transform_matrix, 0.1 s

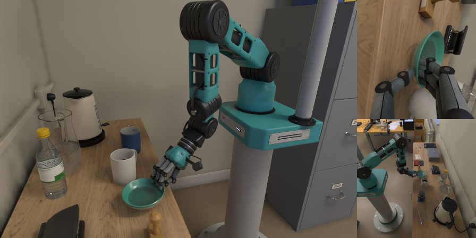R 467 216 48, 70 30 -65, 59 26 76, 0, tips 0 -10 120, 19 7 123, 0 3 122, -19 6 123. Camera 586 786 489, -27 -89 -37, -96 29 1
matrix: -0.397 0.591 0.702 0.467 0.918 0.260 0.301 0.216 -0.005 0.764 -0.645 0.048; gripper: 0.000; thumb: 0.000 -0.010 0.120; index: 0.019 0.007 0.123; middle: 0.000 0.003 0.122; ring: -0.019 0.006 0.123

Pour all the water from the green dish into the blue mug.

matrix: -0.310 0.609 0.730 0.467 0.951 0.204 0.234 0.211 -0.006 0.766 -0.643 0.072; thumb: 0.000 0.014 0.105; index: 0.019 -0.010 0.114; middle: 0.000 -0.009 0.115; ring: -0.019 -0.010 0.115
